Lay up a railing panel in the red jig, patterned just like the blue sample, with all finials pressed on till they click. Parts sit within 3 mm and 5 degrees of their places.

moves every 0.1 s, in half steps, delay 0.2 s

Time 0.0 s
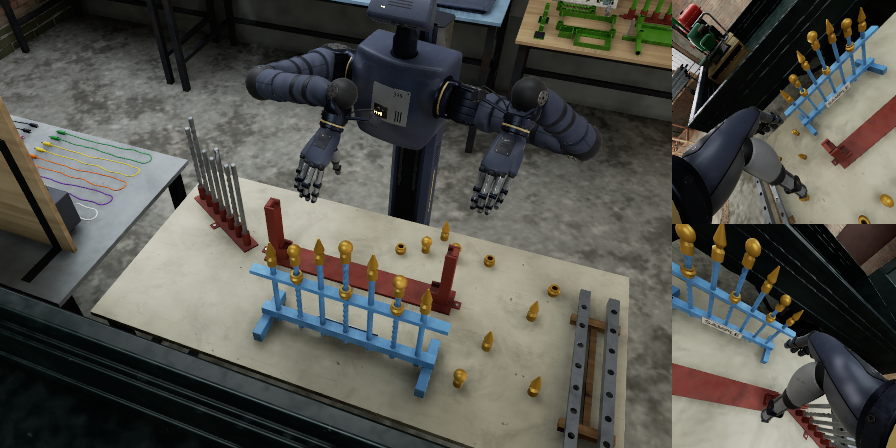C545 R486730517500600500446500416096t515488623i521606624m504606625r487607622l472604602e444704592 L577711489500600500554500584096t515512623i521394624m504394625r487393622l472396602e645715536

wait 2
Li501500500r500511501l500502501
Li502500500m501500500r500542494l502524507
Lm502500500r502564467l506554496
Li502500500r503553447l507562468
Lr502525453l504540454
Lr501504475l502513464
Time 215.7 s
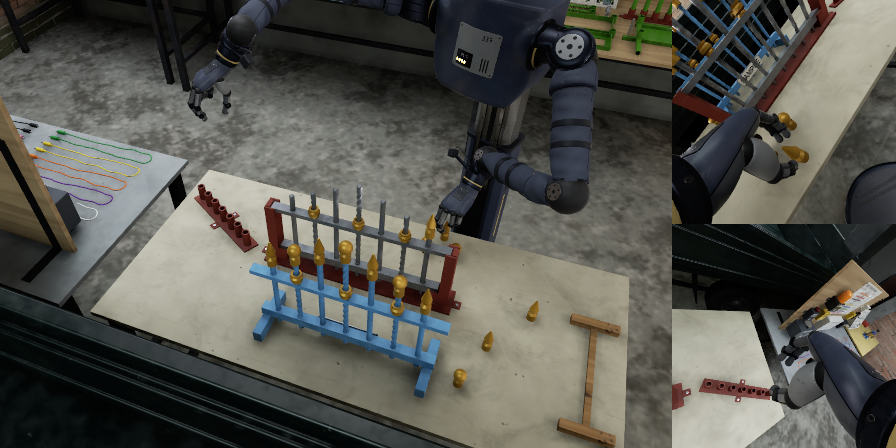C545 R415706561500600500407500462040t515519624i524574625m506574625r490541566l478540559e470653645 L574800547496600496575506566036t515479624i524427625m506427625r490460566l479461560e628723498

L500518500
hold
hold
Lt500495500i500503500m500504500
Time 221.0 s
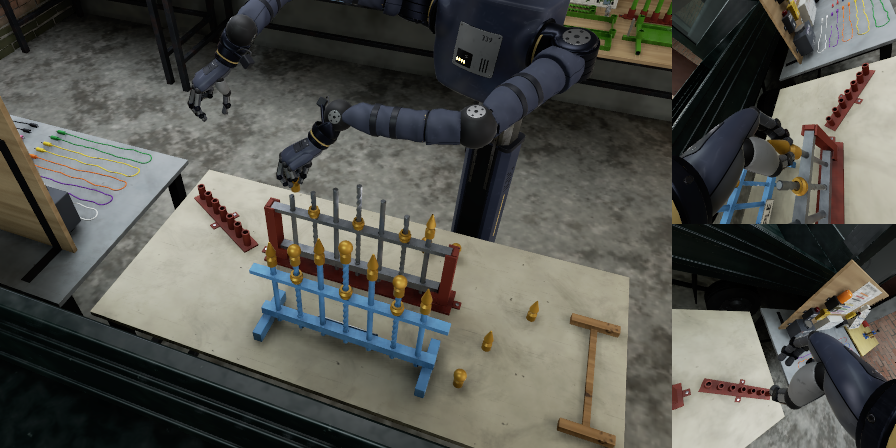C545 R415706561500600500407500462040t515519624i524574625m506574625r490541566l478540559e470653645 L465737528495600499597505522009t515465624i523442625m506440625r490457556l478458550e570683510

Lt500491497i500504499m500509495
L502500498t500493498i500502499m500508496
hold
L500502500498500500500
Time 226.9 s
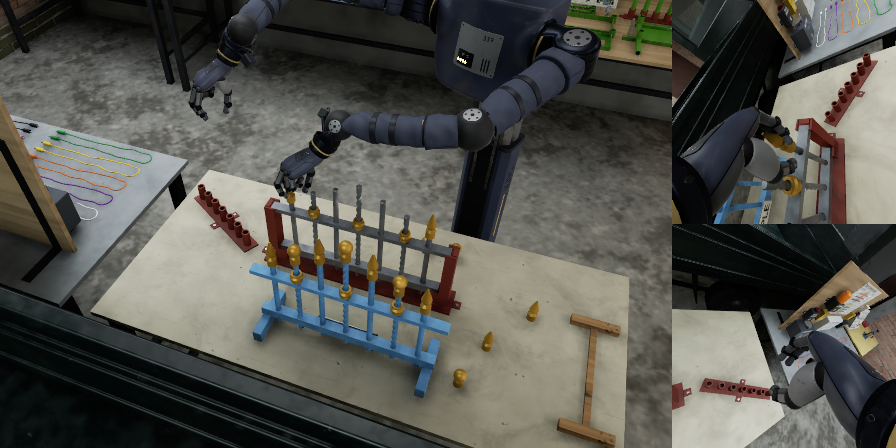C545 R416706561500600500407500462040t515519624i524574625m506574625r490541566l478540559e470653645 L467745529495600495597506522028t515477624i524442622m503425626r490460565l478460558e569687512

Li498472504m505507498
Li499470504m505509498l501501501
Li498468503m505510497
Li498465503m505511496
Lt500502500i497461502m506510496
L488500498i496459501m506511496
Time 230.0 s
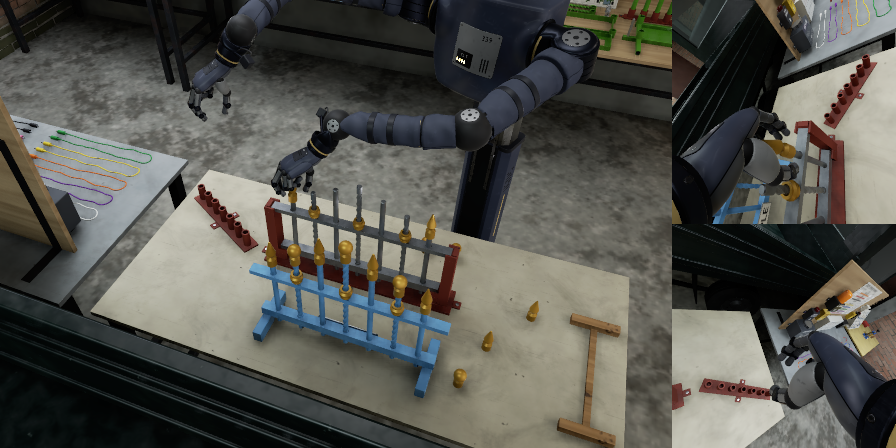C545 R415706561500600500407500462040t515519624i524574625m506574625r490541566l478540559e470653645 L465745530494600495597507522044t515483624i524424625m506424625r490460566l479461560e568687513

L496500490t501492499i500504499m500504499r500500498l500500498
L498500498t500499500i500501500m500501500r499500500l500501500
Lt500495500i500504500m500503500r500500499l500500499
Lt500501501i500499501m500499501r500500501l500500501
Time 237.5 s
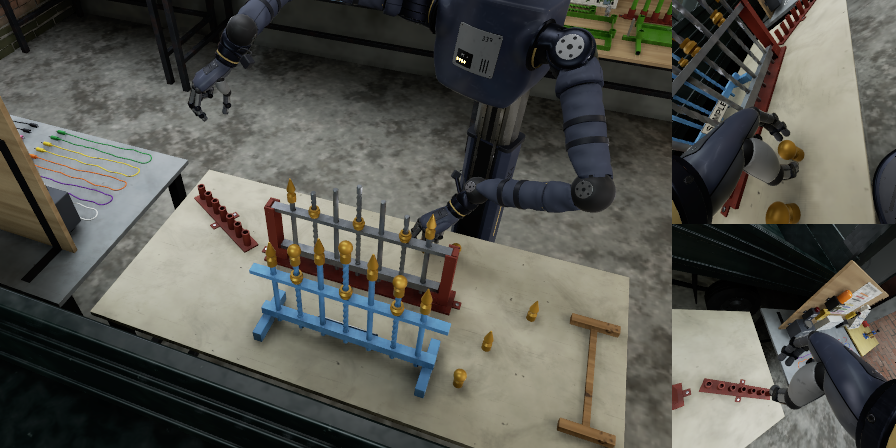C545 R415706561500600500407500462040t515519624i524574625m506574625r490541566l478540559e470653645 L558802534494600499598506519043t515482624i524424625m506424626r490460566l479461559e638716492

hold
L500500500
Lt500495500i500504500m500505500
Lt500494500i500505500m500506500
Li500505500
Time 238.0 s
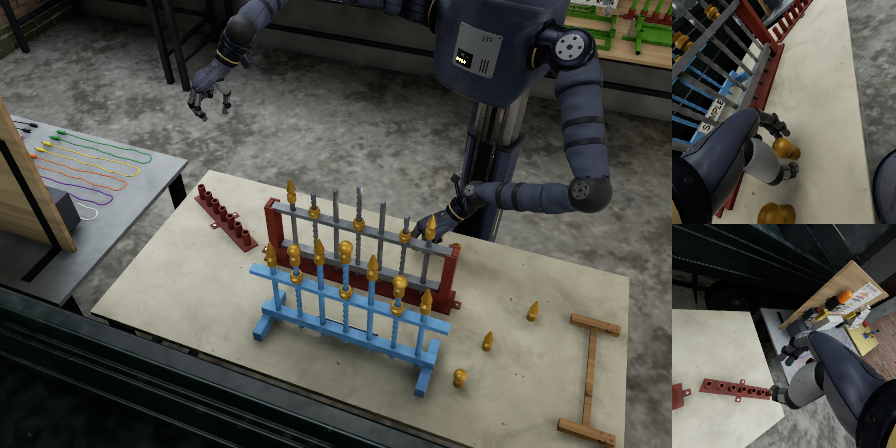C545 R415706561500600500407500462040t515519624i524574625m506574625r490541566l478540559e470653645 L558805534494600499598506519043t515482624i524424625m506424626r490460566l479461559e637717493

Lt500496500i500505500m500506500
Lt500496500i500505500m500506500
Lt500496500i500505500m500506500
Lt500496500i500505500m500506500
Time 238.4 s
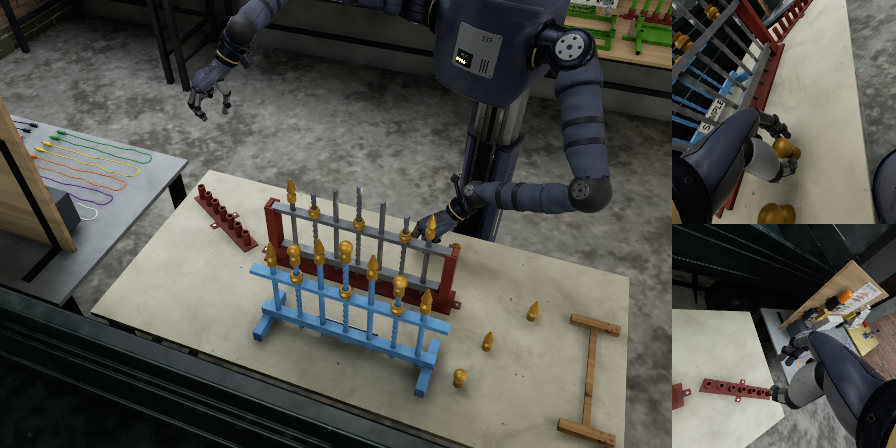C545 R415706561500600500407500462040t515519624i524574625m506574625r490541566l478540559e470653645 L558805534494600499598506519031t515476624i524430625m506431626r490460566l479461559e637717493

Lt500496500i500505500m500506500
Lt500496500i500505500m500506500
Lt499500500i500506500m500506500
Li500506500m500501499
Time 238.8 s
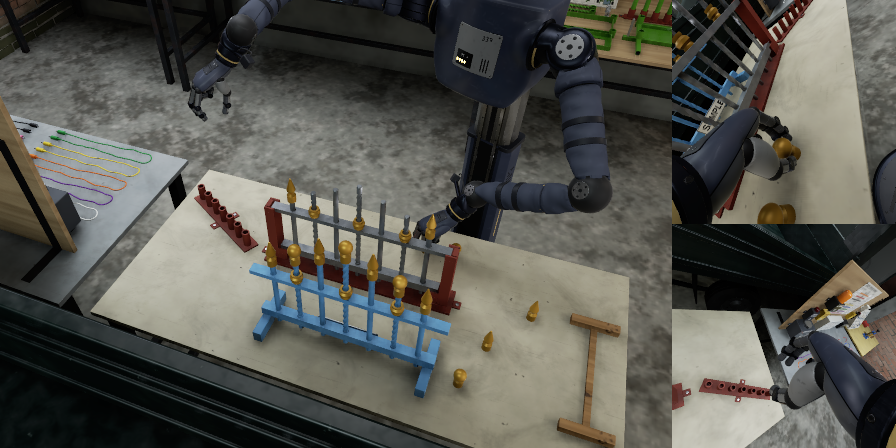C545 R415706561500600500407500462040t515519624i524574625m506574625r490541566l478540559e470653645 L558805534494600499598506519020t515472624i524436626m506438626r490460566l479461559e637717493

Li500506500
Lt500494499i500501499m500504498
Lt501489497i499502498m500507498r500500499l500500499
Lt502488497r500500497l500500497
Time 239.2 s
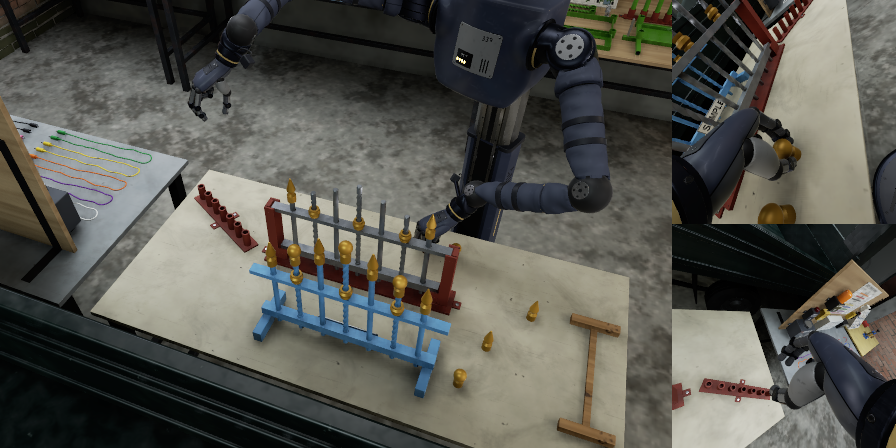C545 R415706561500600500407500462040t515519624i524574625m506574625r490541566l478540559e470653645 L558804534494600499598506519017t515474625i524442626m507440626r490460566l479461559e637717493

Lt502488497i499504499l501500497
Lt501488497m499507497r500500497
Lr500500497l501499497
hold
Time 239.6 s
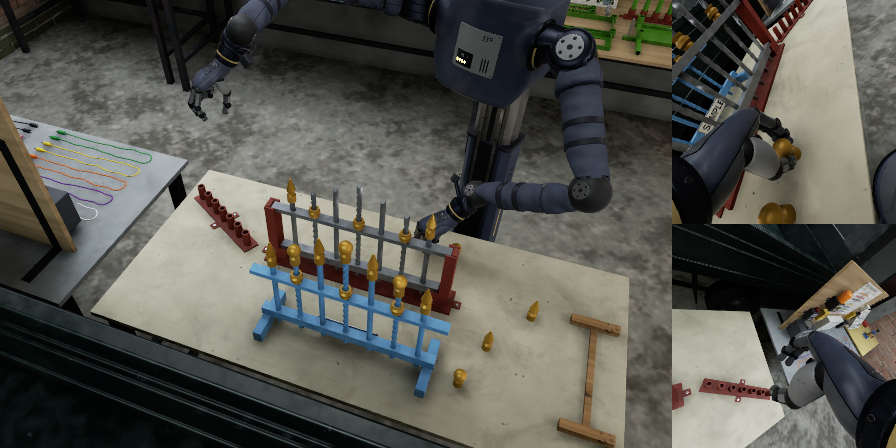C545 R415706561500600500407500462040t515519624i524574625m506574625r490541566l478540559e470653645 L558804534494600499598506519015t516471624i524441625m507441626r490460563l479461557e637717493

L500496500r500500497
L500476500r500499497l500500498
L494452498
L472434499e479470479
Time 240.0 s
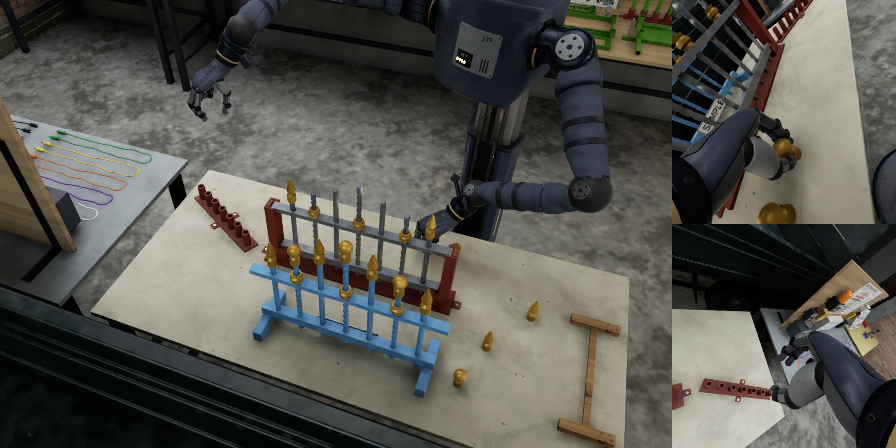C545 R415706561500600500407500462040t515519624i524574625m506574625r490541566l478540559e470653645 L558804534494600499598506519015t515471624i524441625m506441626r490460560l479460554e637717493

L450426502i499505498r500499498l500499498e455466478
L432420502t500486497i499506498
L424418501t501485496m500508497
L420416501500498500500t501484496i499506498r499499499l500499499
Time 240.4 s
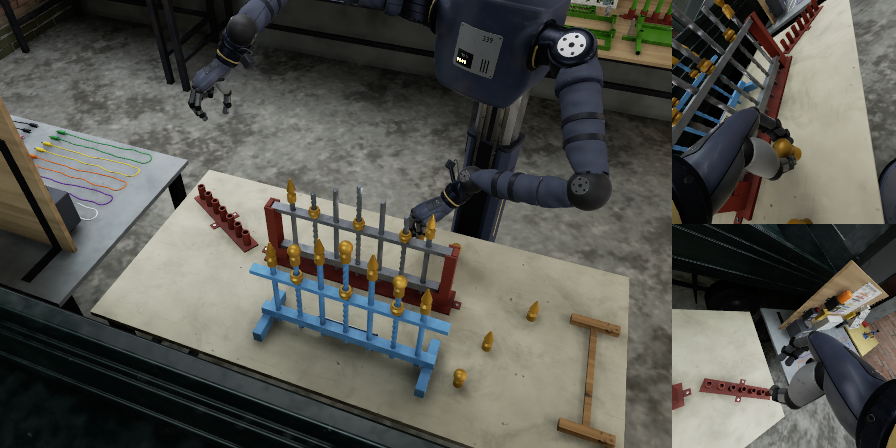C545 R415706561500600500407500462040t515519624i524574625m506574625r490541566l478540559e470653645 L549787534494600499598506520014t515471624i524442625m506442626r490458557l479459552e630710488

L422416501e428460490
L426416501e430452490
L426414499r500499499
L428412498500498498500
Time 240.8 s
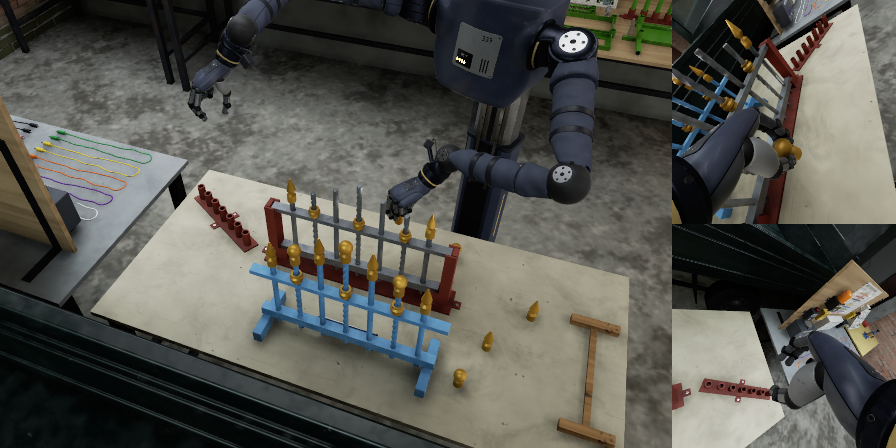C545 R415706561500600500407500462040t515519624i524574625m506574625r490541566l478540559e470654645 L534772535494600499598506520014t515471624i524442625m507441626r490458556l478458551e620704487

L428412498
L428412496e442446504
L428412494e442440508
L426416493500498502500
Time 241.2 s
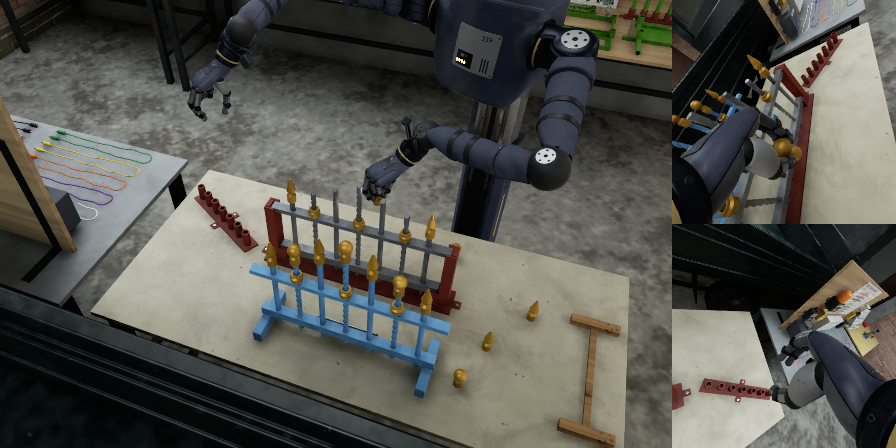C545 R415706561500600500407500462040t515519624i524574625m506574625r490541566l478540559e470654645 L518753534495600499598505521014t515471625i524442625m507441626r490457556l478458551e606694486

L422422487
L415432477
L409442469
L409462459e447474530
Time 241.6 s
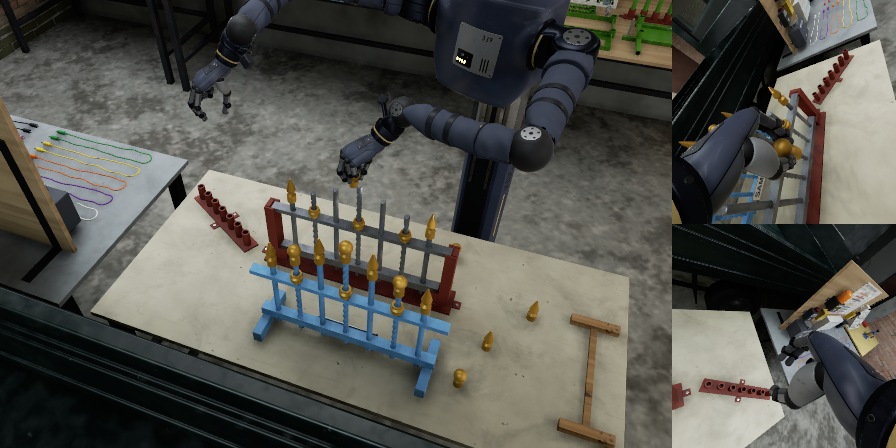C545 R415706561500600500407500462040t515519624i524574625m506574625r490541566l478540559e470653645 L499734531494600499597506522014t515471625i524442625m507441626r490457556l478458551e592680490

L410480453498498502500e451482532
L431498460
L455512474500498502500
L480512487
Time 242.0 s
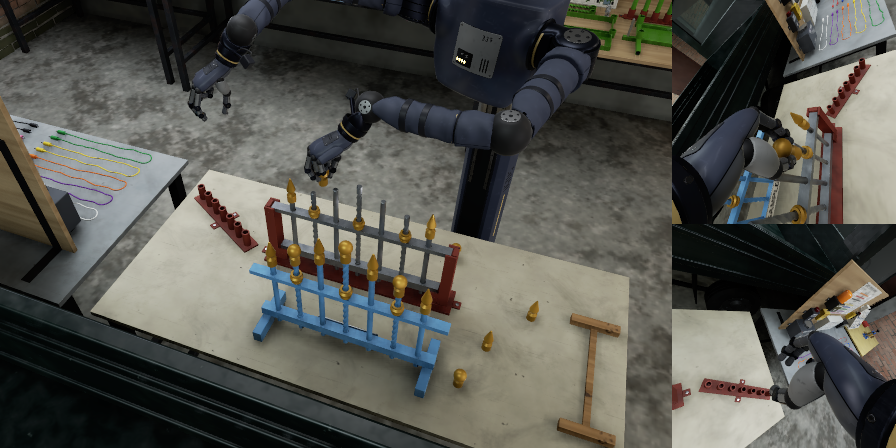C545 R415706561500600500407500462040t515519624i524574625m506574625r490541566l478540559e470653645 L482729524494600498597506523014t515471625i524442625m507441626r490457556l478458551e583677495

L496504494
hold
hold
hold
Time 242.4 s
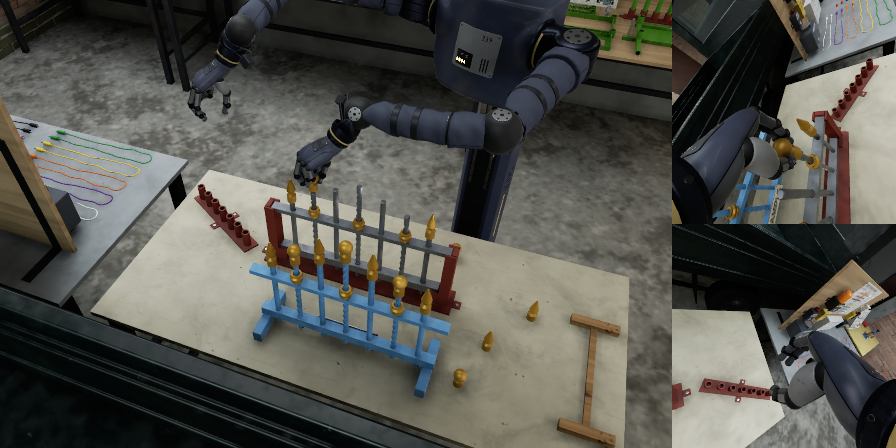C545 R415706561500600500407500462040t515519624i524574625m506574625r490541566l478540559e470653645 L478731521494600499597506523014t515471625i524442625m507441626r490457556l478458551e580678498

hold
L500508500494500498500
L498516500490500498500
L498520502
L500520502
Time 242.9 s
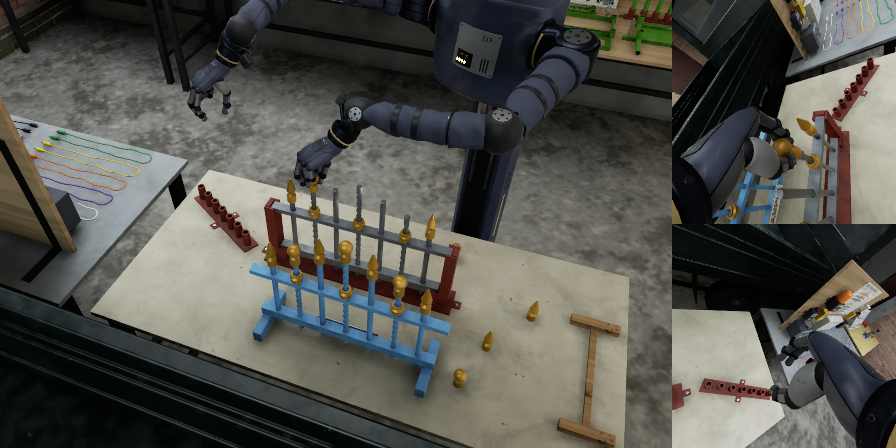C545 R415706561500600500407500462040t515519624i524574625m506574625r490541566l478540559e470653645 L478731521494600497597506523014t515471625i524442625m507441626r490457556l478458551e580678498

L502522500
L502520498
L502512498
hold
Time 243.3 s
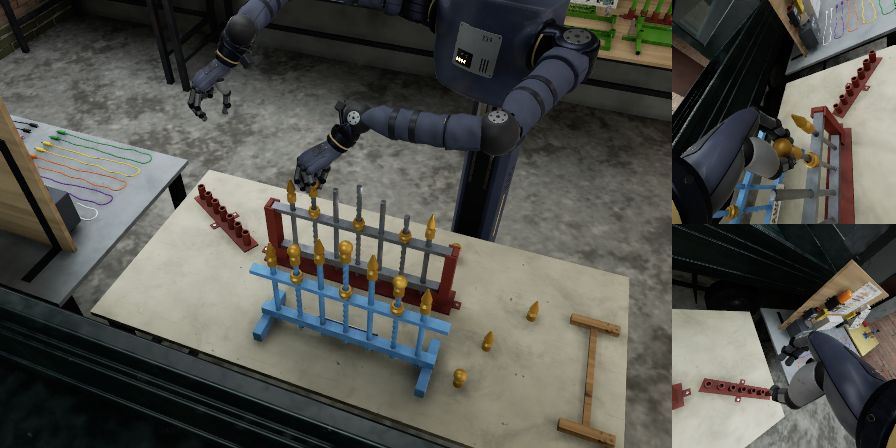C545 R415706561500600500407500462040t515519624i524574625m506574625r490541566l478540559e470653645 L478736521494600494597507523014t515471625i524442625m507441626r490457556l478458551e579680499

hold
L500508502t502477492i498510496m498512495l500500501
L500514500t503471488i497514494m498515492
L500520500t503470488m499516493
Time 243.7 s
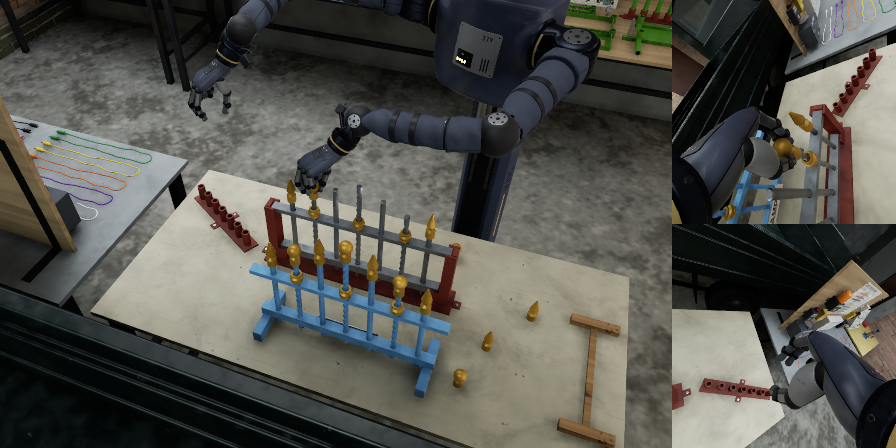C545 R415706561500600500407500462040t515519624i524574625m506574625r490541566l478540559e470653645 L478737521494600494597507523014t515471624i524442625m507441626r490457556l478458551e579681499

L502526500
L502532500500500498500m500517493l501500500
L500536500
hold
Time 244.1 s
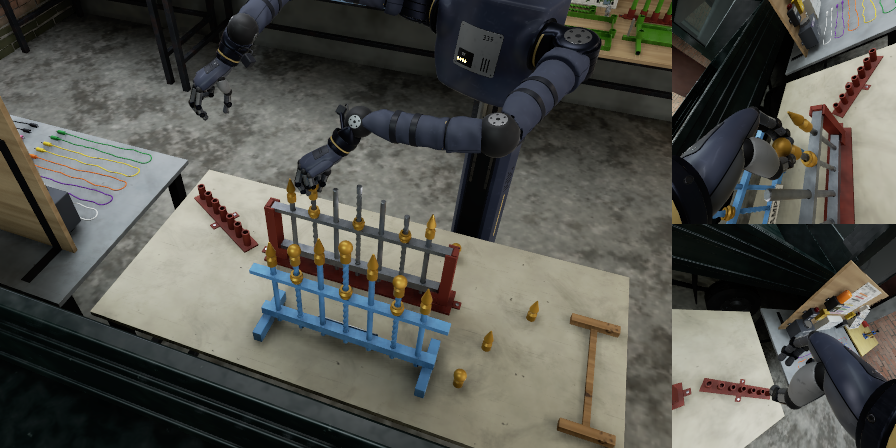C545 R416706561500600500407500462040t515519624i524574625m506574625r490541566l478540559e470653645 L478738522493600493597508523012t516469624i525442625m507441626r490457556l478458551e579682500

hold
hold
L502524500t501474490i496512496m497516493
L504512502t501476491i497511496m497515493e500496498
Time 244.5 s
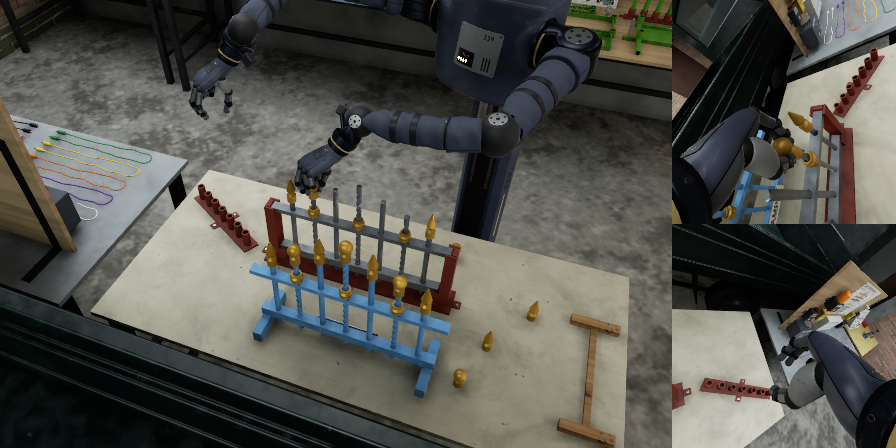C545 R416706561500600500407500462040t515519624i524574625m506574625r490541566l478540559e470653645 L478738522493599493597509523012t516469624i525443625m508441626r490457556l478458551e579682500

L502502502t501477492i497510496m497514493
L502494500t502479493m498513494
L502492502
L502492502t502480494i498509497m500512495
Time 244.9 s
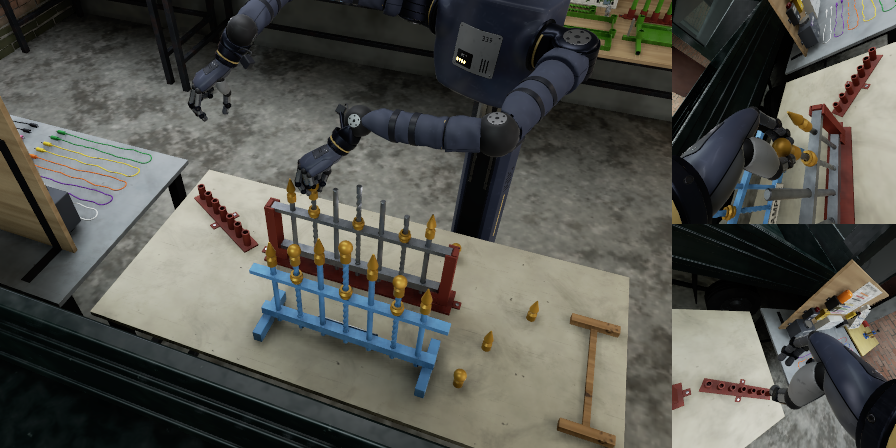C545 R415706561500600500407500462040t515519624i524574625m506574625r490541566l478540559e470654645 L478738522494600493597507523012t515469624i524442625m506441626r490457556l478458551e579681499

L502492502
hold
hold
L500502500t501481494m500511495
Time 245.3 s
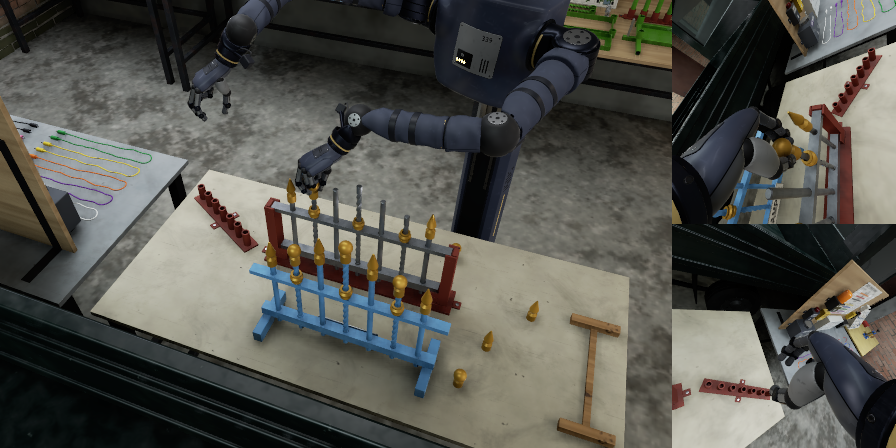C545 R415706561500600500407500462040t515519624i524574625m506574625r490541566l478540559e470653645 L478737522494600494597507523013t516470624i525442625m506441626r490457556l478458551e579681499

L500506500t501485496i498507498m500509497
L500506502t500495499i499502499m500503499
Lt500501500i500499500m499499500
Lt500502500i500498500m500498500
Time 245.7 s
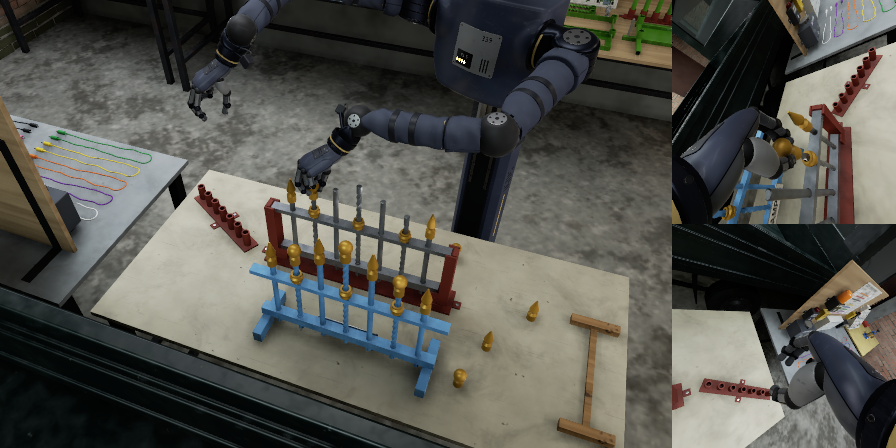C545 R415706561500600500407500462040t515519624i524574625m506574625r490541566l478540559e470653645 L478738522494600494597507523013t515470625i525442625m507441626r490457556l478458551e579681499

Lt500503500i500497500m500496500
Lt500504500i500496500m500495500
Lt500511499i501486499m500484499r500502504l501502502
Lt500509500i499486500m500484499r500501504l501503503
Lt500505500i499490500m500490499r500502507l500502505
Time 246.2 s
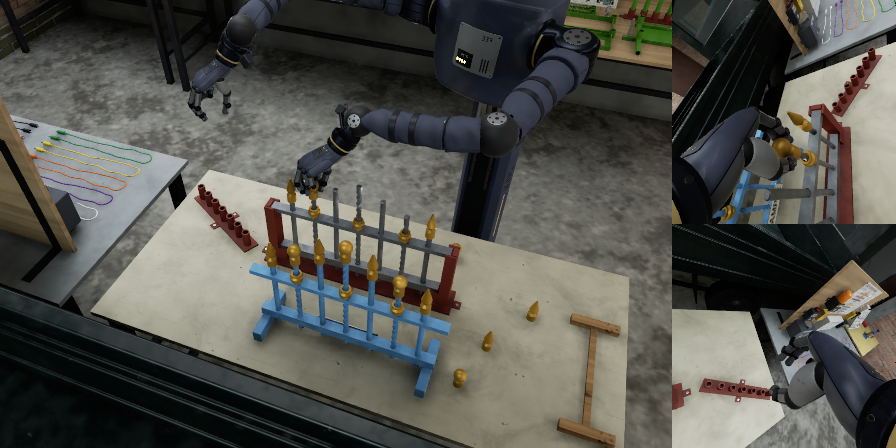C545 R415706561500600500407500462040t515519624i524574625m506574625r490541566l478540559e470653645 L478738522494600494597507523020t515473625i525439625m506437626r490457556l478458551e579681500

Lm500498500r500500504
Lm500502500r500500504
Lr500500502l501500502
Lr500500502
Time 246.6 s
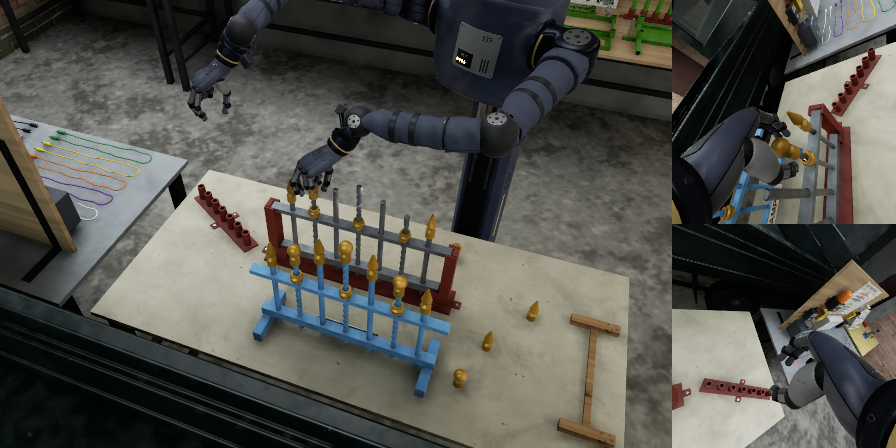C545 R415706561500600500407500462040t515519624i524574625m506574625r490541566l478540559e470653645 L478738522494600494597507523041t515481625i524426625m506424625r490459562l478461556e579681500

Lr500500502l501500502
Ll500500502
L502494500r500501501
L502470500r500501501
L500444498t500501500i500499500m500499500
L502436496
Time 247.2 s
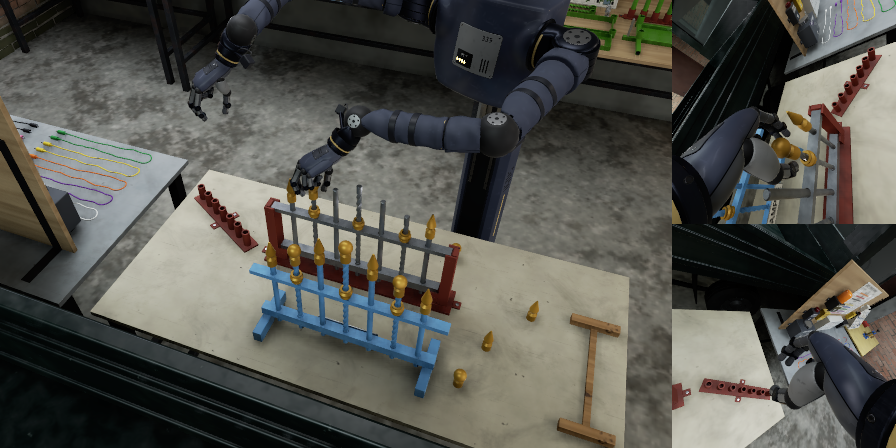C545 R415706561500600500407500462040t515519624i524574625m506574625r490541566l478540559e470653645 L478738522494600494597507523040t515481625i524426625m506425625r490459565l479461559e579681499

L510442490500498500500e506462490
L527450467500492500500i500499500
L544456442502486500500
L557462424502480500500
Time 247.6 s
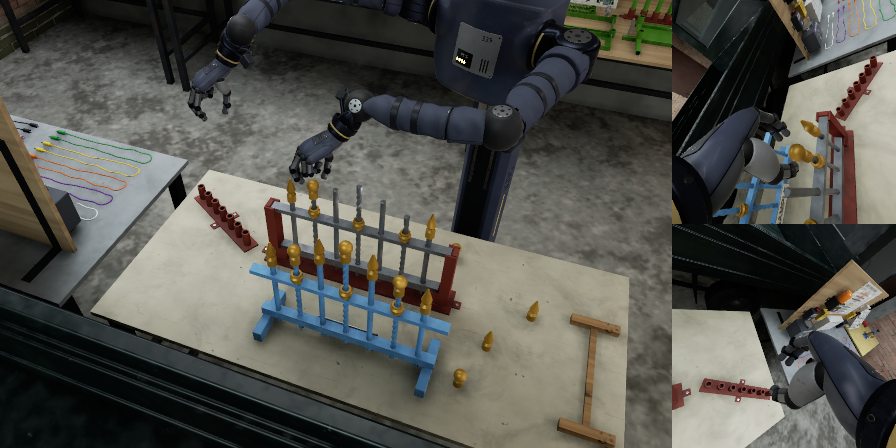C545 R415706561500600500407500462040t515519624i524574625m506574625r490541566l478540559e470654645 L479726521494600494597507524042t515482625i524425625m506424625r490460566l479461559e580674498

L565466416502478500500
L569472414502480500500e569484460
L569478414500480500500e573484464
L569486414500480498500e571488470
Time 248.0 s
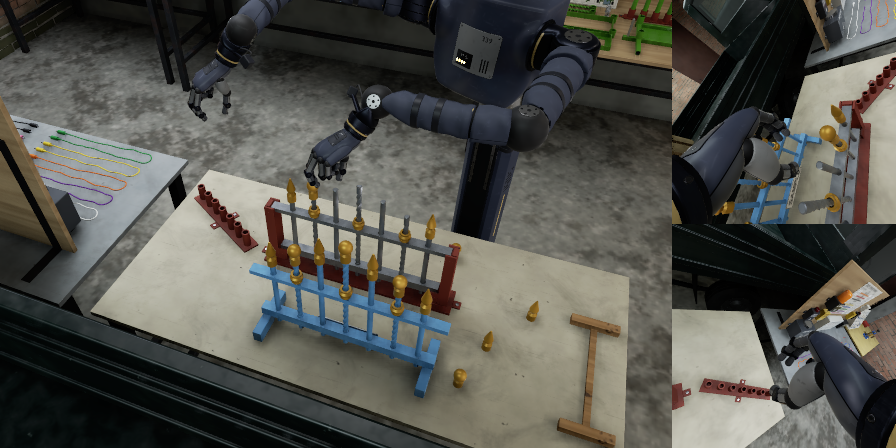C545 R415706561500600500407500462040t515519624i524574625m506574625r490541566l478540559e470654645 L490717506495600494593507536042t515482625i524424625m506424625r490460566l479461559e591670489

L571492414502480498500e569496474
L571496414502480500500e573500475
Re502494500 L573500413502480500500e573498481
L575506415500482500500e571502484
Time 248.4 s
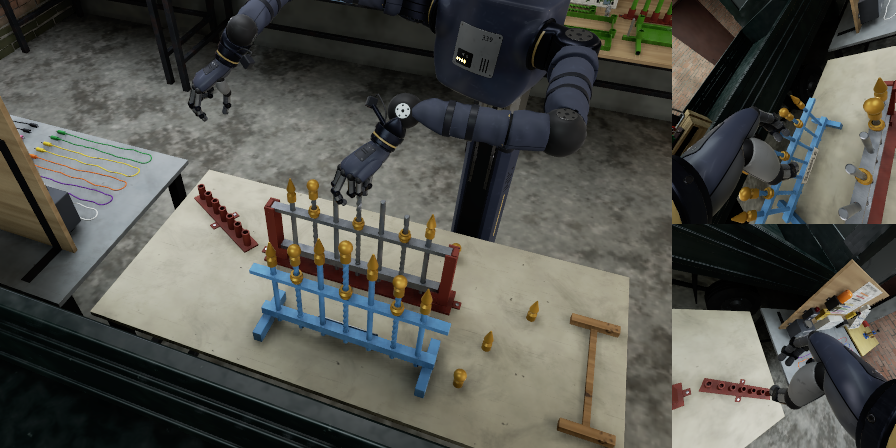C545 R415706561500600500407500462040t515519624i524574625m506574625r490541566l478540559e470653645 L505714487496600494587507550042t515482625i524424625m506424625r490460566l479461559e607668482

Re500508502 L575508415500482500500e570506486
L573512417502482500500e568506492
L575518419502484500500e566508494
L577520421500486500500e564506498
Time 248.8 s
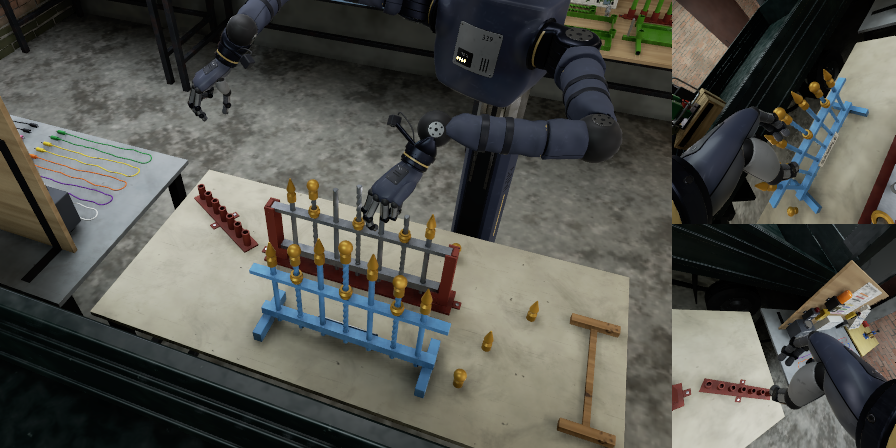C545 R415706561500600500407500462040t515519624i524574625m506574625r490541566l478540559e470653645 L520714468496600494579507561042t515482625i524424625m506424625r490460566l479461559e623668478

L579526423500486500500
L580530425500486500500
L580534427500488500500
L578540431500490500500
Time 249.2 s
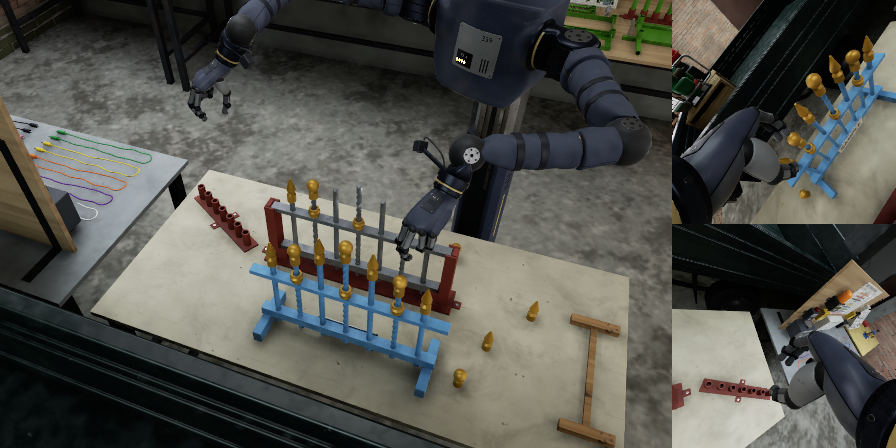C545 R415706561500600500407500462040t515519624i524574625m506574625r490541566l478540559e470654645 L537719451497600495571506570042t515482625i524424625m506424625r490460566l479461559e637670478

L576548435502490500500
L566566446500492500500e538516509
L555584458500494500500e524522507
L539598469500496502500e512528506
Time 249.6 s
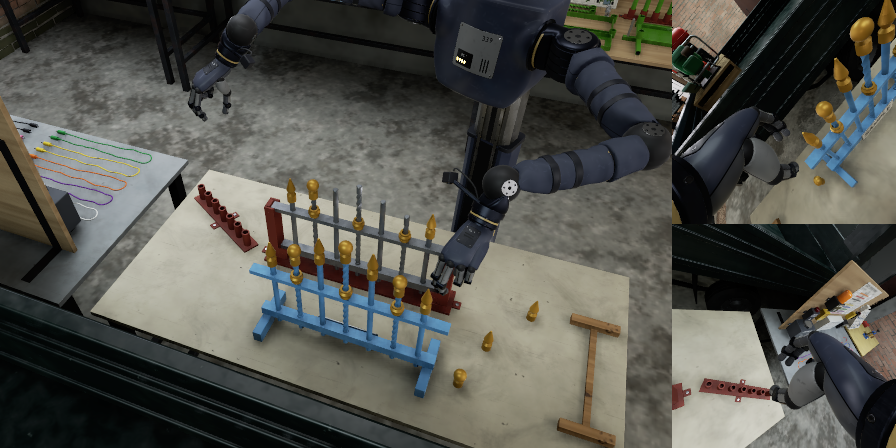C545 R415706561500600500407500462040t515519624i524574625m506574625r490541566l478540559e470654645 L553728436497600495565506576042t515482625i524424625m506424625r490460566l479461559e648674479

L529606475500496502500
L521608483
L516610487500498500500
L510612492
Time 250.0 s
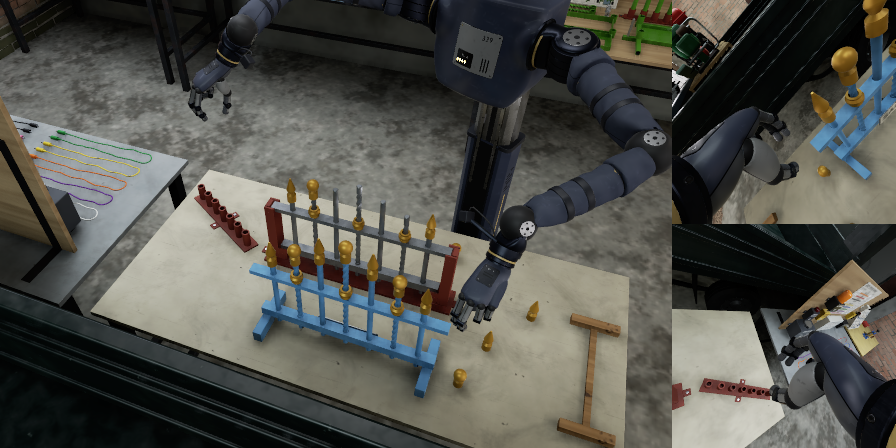C545 R415706561500600500407500462040t515519624i524574625m506574625r490541566l478540559e470654645 L563748428496600495562506578042t515482625i524424625m506424625r490460566l479461559e651680480

L508612494
L506610496e464550507
L504606498e460548509
L502588498
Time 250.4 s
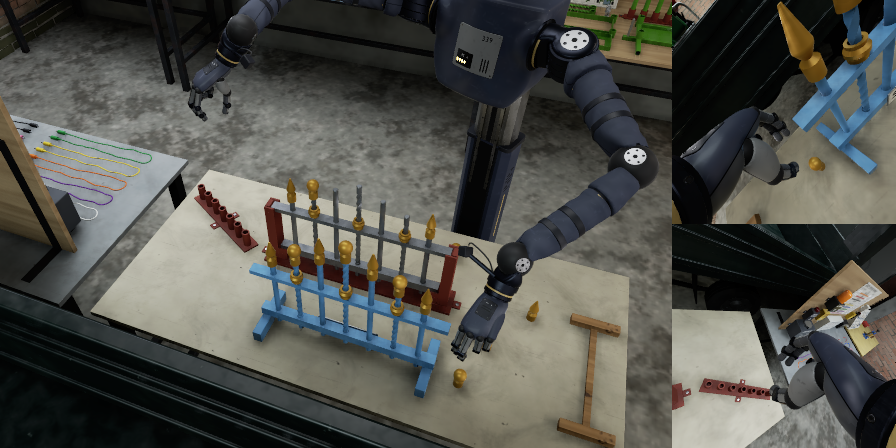C545 R415706561500600500407500462040t515519624i524574625m506574625r490541566l478540559e470654645 L565772426496600496562506578042t515482625i524424625m506424625r490460566l479461559e646691481

L502564500
L500534500498498500500
hold
hold
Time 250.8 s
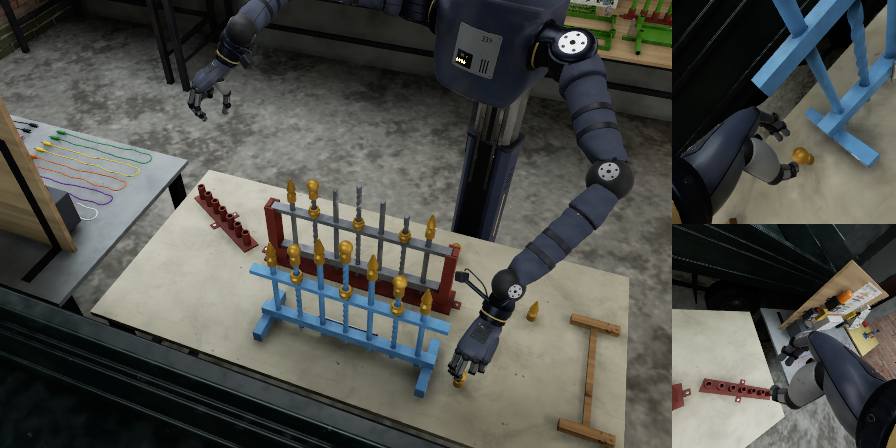C545 R415706561500600500407500462040t515519624i524574625m506574625r490541566l478540559e470654645 L566791426496600496562506578042t515482625i524424625m506424625r490460566l479461559e639700484

hold
L500518500
L500536500
L500546500
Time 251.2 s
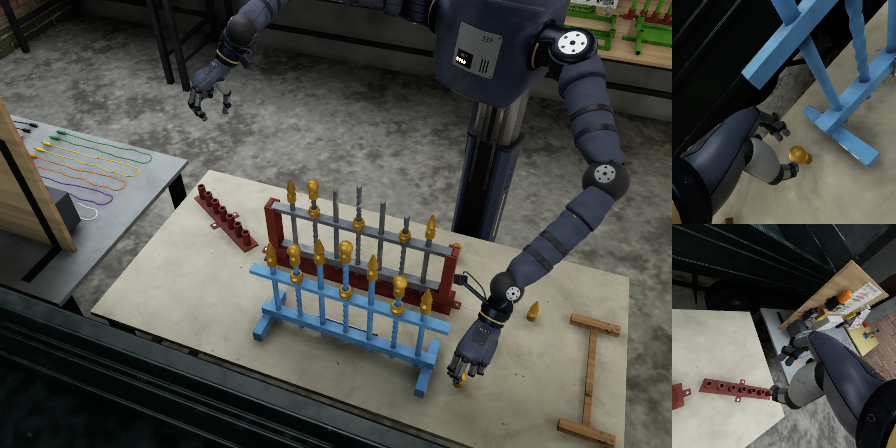C545 R415706561500600500407500462040t515519624i524574625m506574625r490541566l478540559e470654645 L566792426496600495561506579042t515482625i524424625m506424625r490460566l479461559e638701484

L500544500
L500534500
L502524500
L502512500
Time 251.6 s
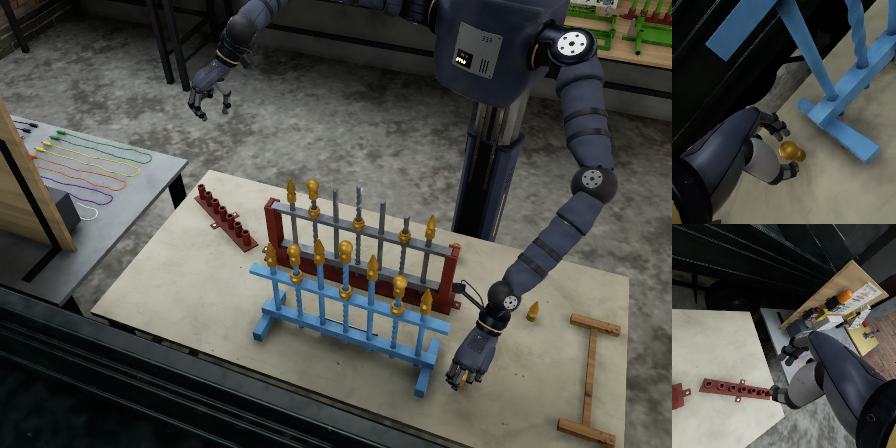C545 R415706561500600500407500462040t515519624i524574625m506574625r490541566l478540559e470654645 L566801426496600495561506579042t515482625i524424625m506424625r490460566l479461559e633706486

L500504500
hold
Lt500495500i500504500m500504500
Li500505500m500505500
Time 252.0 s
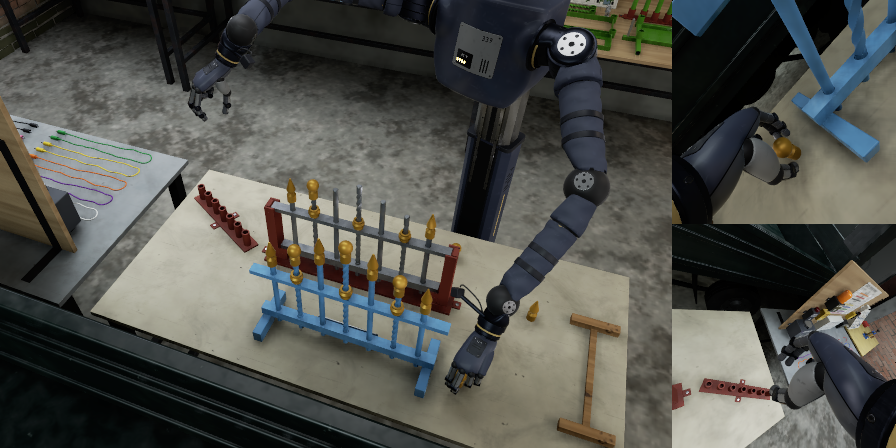C545 R415706561500600500407500462040t515519624i524574625m506574625r490541566l478540559e470654645 L566804426497600495561506579042t515482625i524424625m506424625r490460566l479461559e631709487

Lt500495500m500505500
Lt500495500i500505500m500505500
Lt500496500i500504500m500505500
Lt500496500i500504500m500505500
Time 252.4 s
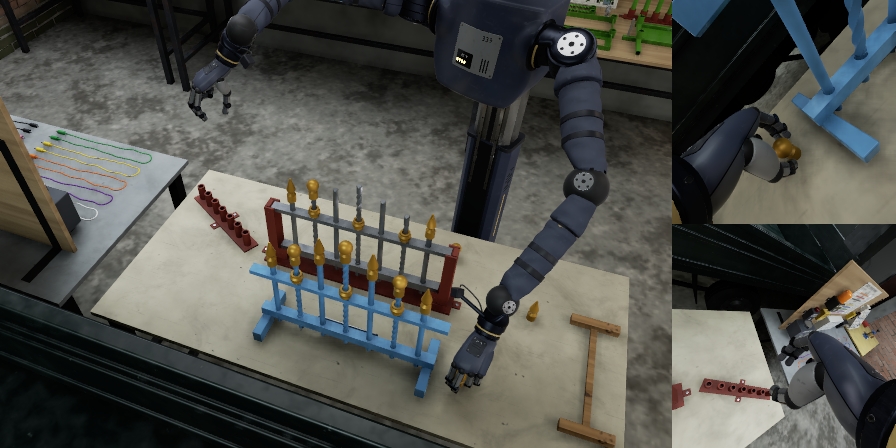C545 R415706561500600500407500462040t515519624i524574625m506574625r490541566l478540559e470654645 L566804426497600495561506579033t515477625i524429625m506429625r490460566l479461559e631709487

Lt500495500i500505500m500505500
Lt500495500m500505500
Lt500495500i500505500m500505500
Lt500495500i500505500m500505500
